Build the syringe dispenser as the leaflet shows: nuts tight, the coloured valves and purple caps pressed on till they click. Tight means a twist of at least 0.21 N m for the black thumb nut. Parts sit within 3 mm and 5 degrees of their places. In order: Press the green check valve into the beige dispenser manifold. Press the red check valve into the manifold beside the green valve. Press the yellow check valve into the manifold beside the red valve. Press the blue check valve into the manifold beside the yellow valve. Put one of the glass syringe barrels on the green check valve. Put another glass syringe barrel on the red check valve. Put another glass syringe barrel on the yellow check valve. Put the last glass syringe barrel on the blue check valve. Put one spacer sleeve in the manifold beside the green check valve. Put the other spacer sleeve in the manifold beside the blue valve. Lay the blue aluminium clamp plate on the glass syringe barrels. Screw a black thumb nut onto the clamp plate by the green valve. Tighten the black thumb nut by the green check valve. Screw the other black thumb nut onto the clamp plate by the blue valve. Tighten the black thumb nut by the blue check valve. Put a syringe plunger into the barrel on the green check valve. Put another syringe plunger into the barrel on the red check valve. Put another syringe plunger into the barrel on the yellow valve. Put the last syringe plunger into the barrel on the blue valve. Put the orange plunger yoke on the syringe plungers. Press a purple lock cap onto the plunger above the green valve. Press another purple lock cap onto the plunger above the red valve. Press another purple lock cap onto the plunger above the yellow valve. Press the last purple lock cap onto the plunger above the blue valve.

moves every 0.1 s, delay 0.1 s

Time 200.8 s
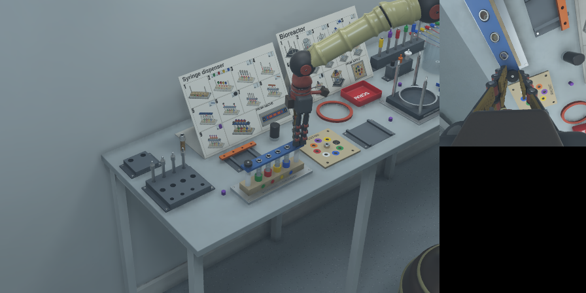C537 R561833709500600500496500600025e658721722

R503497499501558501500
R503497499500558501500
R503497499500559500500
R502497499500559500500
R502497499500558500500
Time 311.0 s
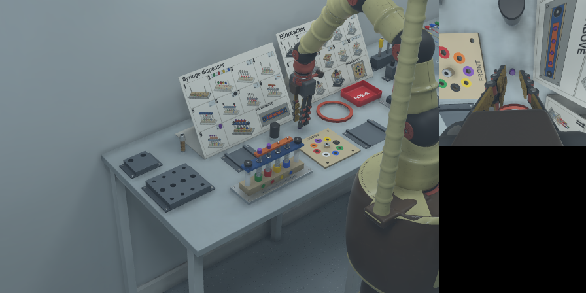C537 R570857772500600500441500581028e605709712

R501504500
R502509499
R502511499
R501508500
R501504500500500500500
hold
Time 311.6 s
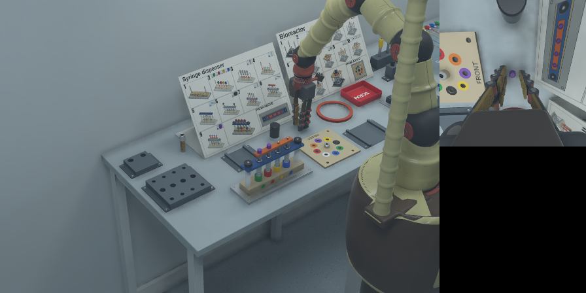C537 R570862772500600500441500581028e604712714

hold
R501498499500500500472
hold
hold
R501499499
hold
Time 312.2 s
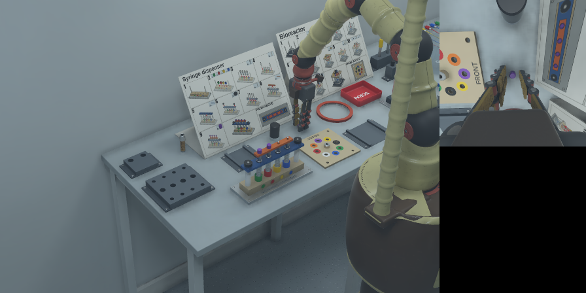C537 R570862772500600500441500581024e604712714

hold
hold
hold
hold
hold
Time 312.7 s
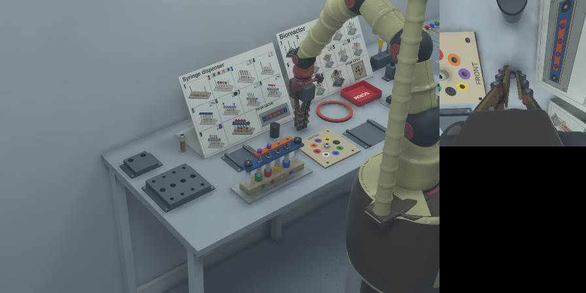C537 R570862772500600500441500581013e604712714

hold
hold
R501486499
R500473496
R497458489
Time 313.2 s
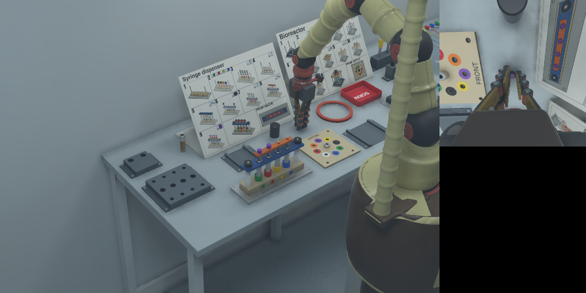C537 R570859772500600500441500581012e605708711

R494453480
R490452471
R488458462
R486464456
R485468453
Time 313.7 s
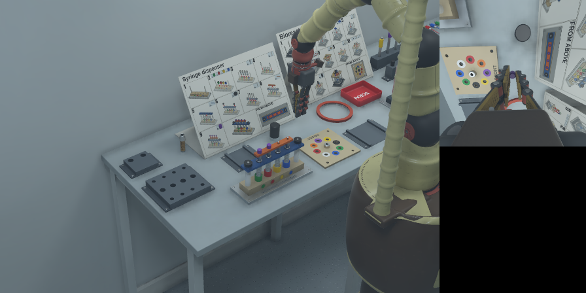C537 R566837758500600501442499581012e609693694

R484472451
R484475450
R484477449
R484477448
R484477448
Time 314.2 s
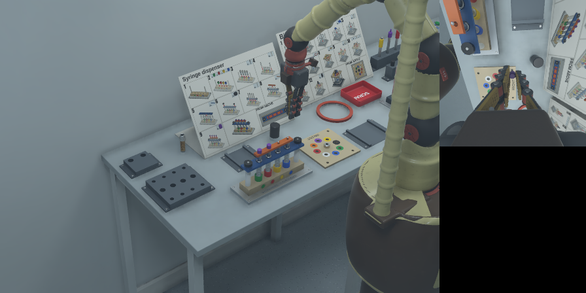C537 R556824733500600501442499581012e613684675

R484477449
R484477449
R484479449
R485484452
R487493458
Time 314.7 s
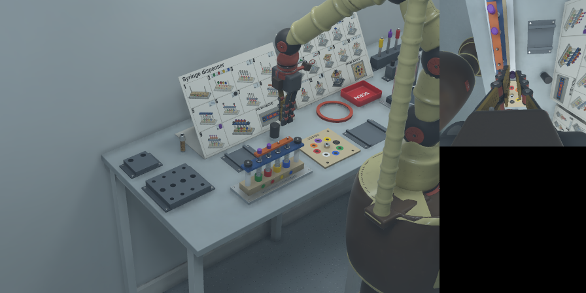C537 R547813707500600501441499581012e618679662

R491504472
R496512485
R500510494
R501503498
hold
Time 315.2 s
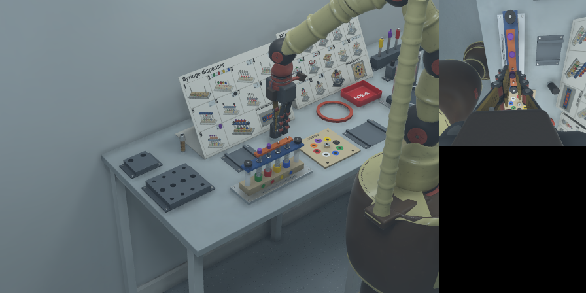C537 R543816697500600500441500581012e616680661

hold
hold
hold
R501506500
R501512500
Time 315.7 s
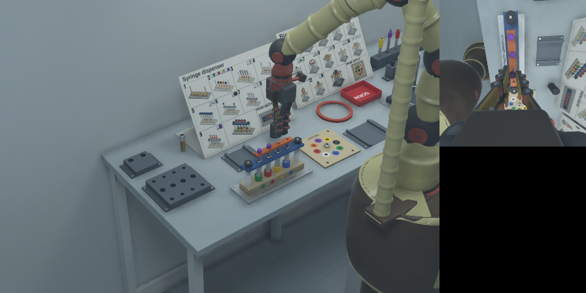C537 R543816697500600500441500581012e615680661

R502515500
R501512500
R502511500
R502510500
R502510500
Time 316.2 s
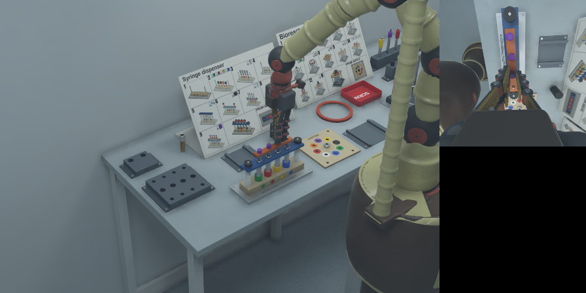C537 R543824697500600500441500581012e611683663

R501510500
R503509499
hold
hold
R503504499
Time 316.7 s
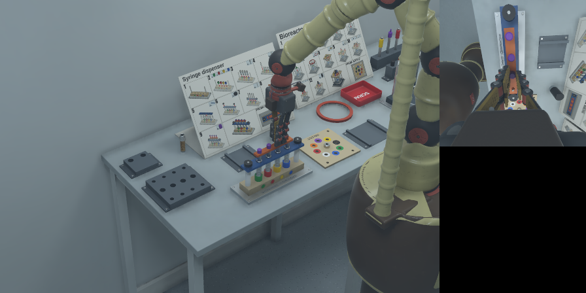C537 R543825697500600500441500581012e610683663

R503500499500500499516
R503499499
hold
hold
hold
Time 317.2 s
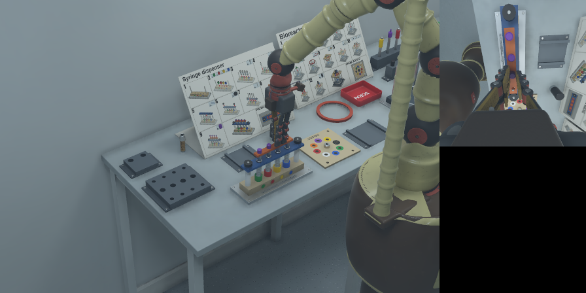C537 R543825697501600500441500581017e610683663

hold
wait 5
R502498499
hold
R502498500
hold
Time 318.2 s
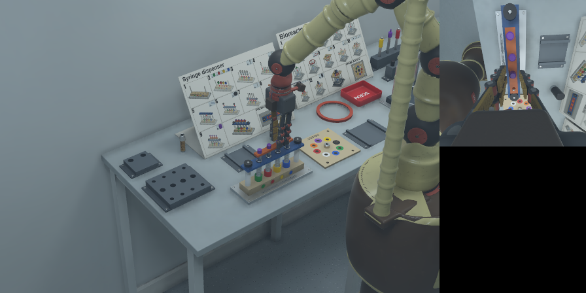C537 R544825697501600500441500581028e611683663

R501496500
R502487500
R504477503
R513473512500501501500
R522476523500502500500
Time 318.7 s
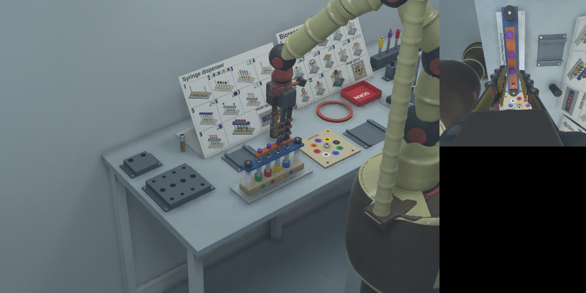C537 R544819698500600500441500581028e614681662

R532485533500504500500
R536492540500504500500
R539497543500505500500
R539498543500505499500
R539498542501506499500
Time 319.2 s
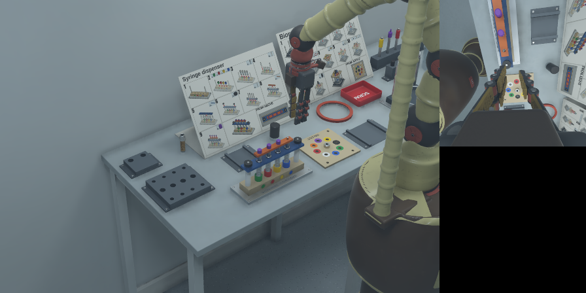C537 R563814718499600499448500585028e624679664

R540498542501506499500
R540498542501506499500
R540498543501507499500
R540499544501507499500
R540499544501507499500
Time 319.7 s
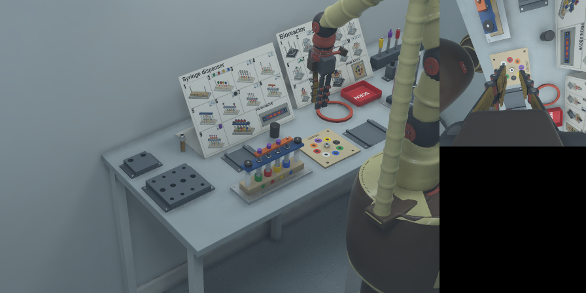C537 R583813740499600499458500591028e627679671

R540499543501507499500
R539498543501507499500
R540498542501508499500
R540499543501508499500
R539499543501508499500
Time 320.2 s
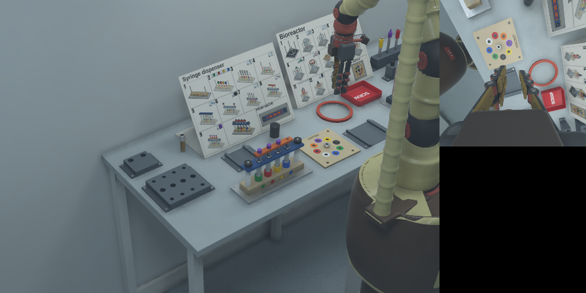C537 R603813762499600499470501595028e631682683

R539499543501508499500
R539498543501508499500
R539498543501508499500
R539498543501508499500
R539499543501508499500
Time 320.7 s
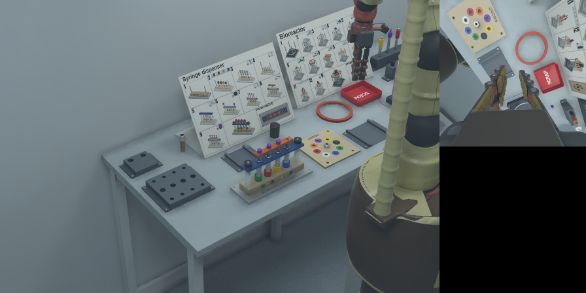C537 R623812784499600499484501599028e636687697

R539499542501507499500
R538499542501507499500
R538498542501507499500
R538499542501507499500
R538498542501507499500
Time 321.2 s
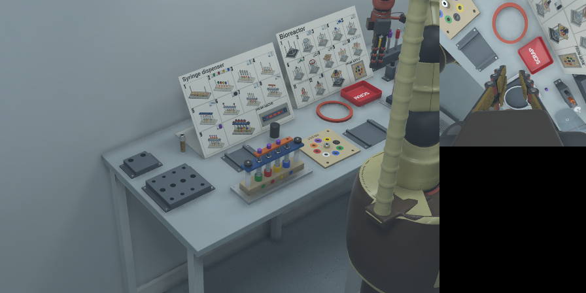C537 R643812806499600499496501600028e643695713

R538499541501507499500
R538499542502507499500
R538500541501506499500
R537503541501506499500
R536508541501505499500
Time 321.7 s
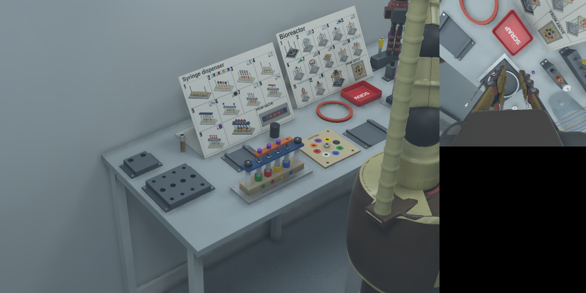C537 R664813828500600499508501600028e652710730

R535516539502505500500
R532524535502504500500
R526534527501504500500
R518543519501503499500
R509550510
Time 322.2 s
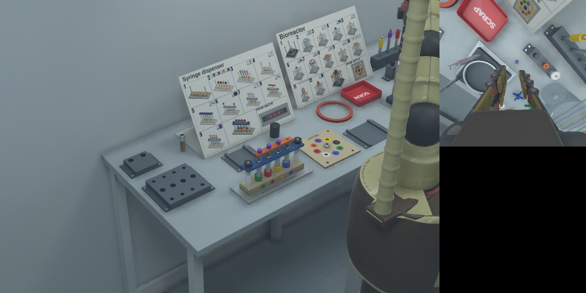C537 R679827845499600499515501599028e661732745

R502554503
R499553498
R499549497
R499537498
R499525498
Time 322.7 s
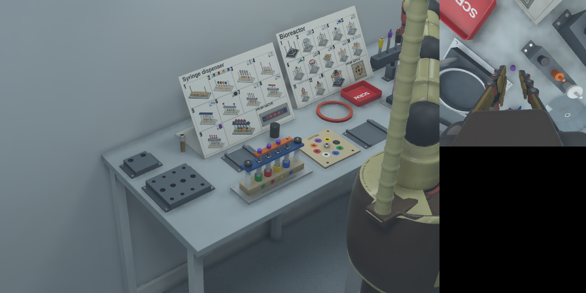C537 R680853846500600499516501599028e662746750

R499512498
hold
hold
hold
hold
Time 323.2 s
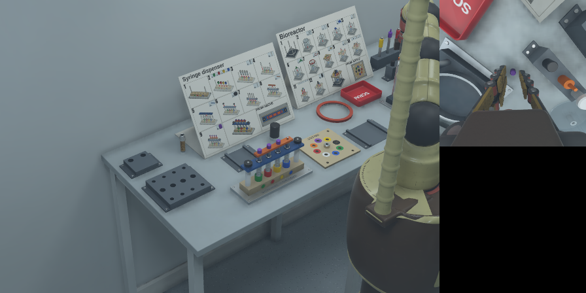C537 R680857846500600500516500599028e662747750

hold
R499498498
R498497497
hold
hold
hold
